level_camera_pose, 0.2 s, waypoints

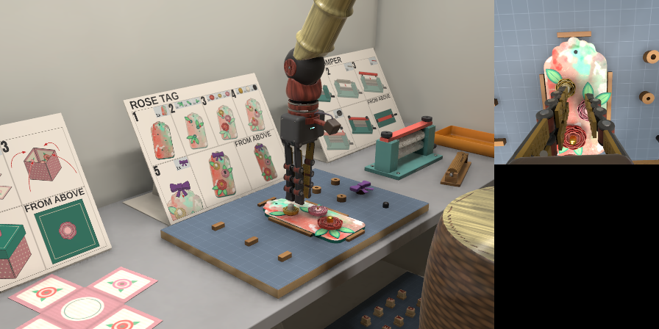R 112 501 1201, -1 100 0, 71 0 71, 26. Camera 582, 0 34 94, 100 1 0
R528625550499600500571500571026

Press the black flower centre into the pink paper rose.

R539624553499600499571501571026
